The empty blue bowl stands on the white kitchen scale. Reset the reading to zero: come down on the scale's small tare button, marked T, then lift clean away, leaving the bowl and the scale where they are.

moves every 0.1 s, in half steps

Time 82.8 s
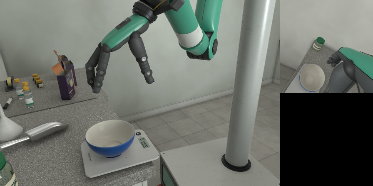C523 R488549387500600500404500473119t521486652i530630654m506630655

hold
Rt509505502i500504498m500501500
Rt546532501i502518492m500511498
Rt572569484i504529484m500528494
Rt564600459i506536476m500543485
Rt517609442i506530474m501545475
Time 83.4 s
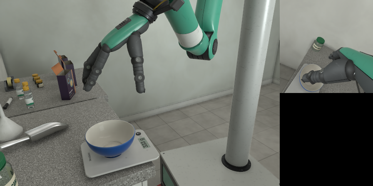C523 R488549387500600500404500473089t592547640i533655641m506658649

Rt482581452m501526483
Rt476541475i502507493m501513489
Rt486511495i499500500
Rt496491508i491472521m499472518
Rt490473516i488430531m499407519
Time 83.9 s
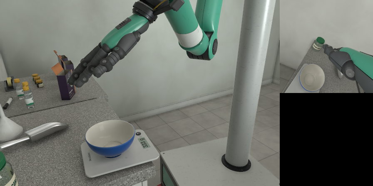C523 R488549387500600500404500473029t577623595i534665633m506681634

Rt477456515i491403524m501376478
Rt462446502i497421507m503404448
Rt466456492i500460497m503457445
Rt475470492i500488497
Rt487489494i500498499m500498491
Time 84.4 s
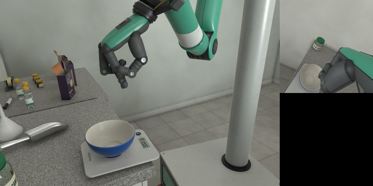C523 R488549387500600500404500473000t544566607i526557653m508556599

Rt489491496i499503500m500499497
R503510505498496504500i498508501m500500498
R511524514494490513500t490493497i498510501
R519542523489486521500t489492498i498511501
R525558532487482525500t490492498i497512500
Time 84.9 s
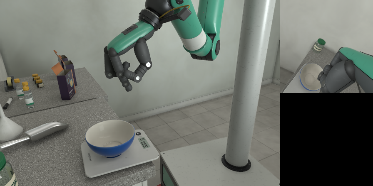C523 R489553389493600497405493468000t543561607i527552650m508554593

R525570536487480525500t495495499i497512501
R525574536485480526500t496497498i499501500
R522576531485480526500t496498497i500498501
R520578528485480526500i500495500
R514576522484480527500t499500498
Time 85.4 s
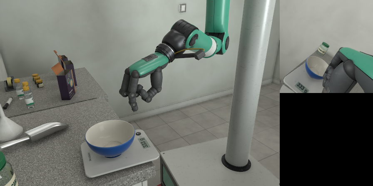C523 R494573398472594482418467454000t531553602i526563652m508555593

R508568514485480528500t500501499i500498500
R504556507489482524500t500501499i500499501
R501542502491486515500
R498524501492492510500i500499501
Rt499501499
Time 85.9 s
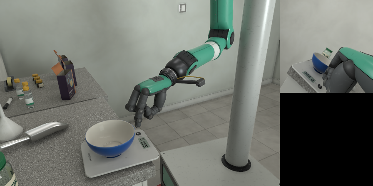C523 R495588400458584465435445447000t530554601i526561653m508554593

hold
R499500498t500501499
hold
R500500500
R501502502
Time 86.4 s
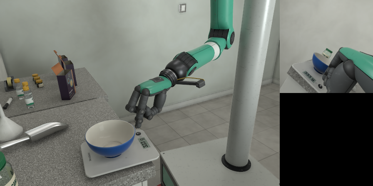C523 R495588399458583465435445447000t530555600i526560653m508554593

R499508503
R499510503
R498510501
R498510501
R498510501
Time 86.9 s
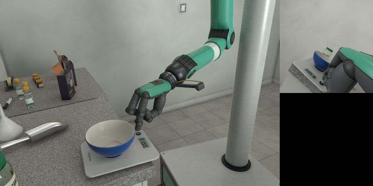C523 R495591400458583465435445447000t530555600i526560653m508554593

R501512502
R501512502
R500512500
R500510500
R500510500
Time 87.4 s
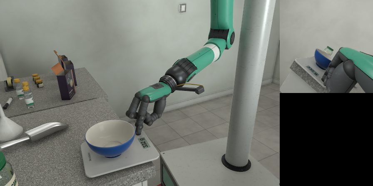C523 R495594400458583465435445447000t530555600i526560653m508554593

R500512500i499503501
R500514500
R500516500
R500498500
Ri500501500
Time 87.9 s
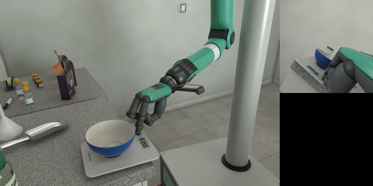C523 R496594400458583464435445447000t530555600i525562654m508554593

R497502499
hold
Ri501496499
Ri499503501
R500498500i501495499
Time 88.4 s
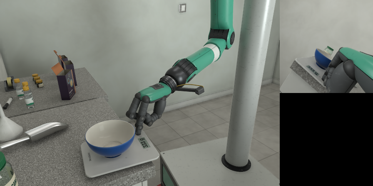C523 R495594400458583465435445447000t530555600i526561654m508554593

R500484500i500499500
R501468502i500498499
R505450504i500498499
R508440509i500499500
R514432515
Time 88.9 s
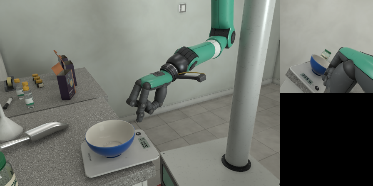C523 R497582402458584465435445447000t530555600i526559653m508554593

R521434522
R524444527i500499500
R522456524
R519468519i500500501
R513482513
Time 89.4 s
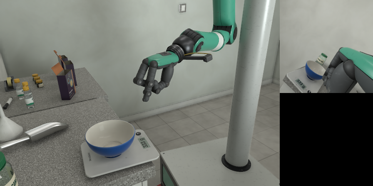C523 R503569408458584465435445447000t530555600i526559653m508554593

R506492506
hold
hold
hold
hold
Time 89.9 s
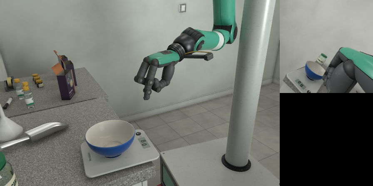C523 R503569408458584465435445447000t530555600i526560653m508554593

hold
hold
hold
hold
hold
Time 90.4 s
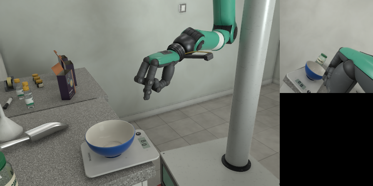C523 R503569408458584465435445447000t530555600i526560653m508554593

done
